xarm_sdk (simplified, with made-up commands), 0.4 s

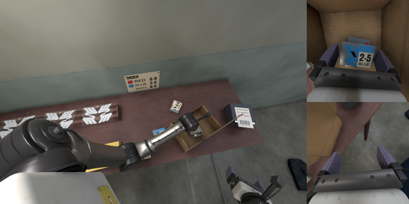R 456 -196 195, 64 22 -74, 33 -94 0, 94. L 540 67 41, 42 -19 -89, -41 -91 0, 94. Base. Camera 202 50 778, 31 37 -88, 77 -64 0
right.set_servo_cartesian([455.9, -195.5, 195.1, 179.8, -42.4, 19.6])
right.set_gripper_position(850)
left.set_servo_cartesian([539.5, 66.8, 40.9, 179.9, -27.6, -24.1])
left.set_gripper_position(850)
base.move(0.0, 0.0, 0.0)

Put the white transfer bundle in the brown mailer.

right.set_servo_cartesian([456.0, -195.5, 195.3, 179.8, -42.4, 19.6])
left.set_servo_cartesian([545.1, 92.6, 110.8, 179.9, -28.3, -29.3])
base.move(0.0, 0.1, 0.0)
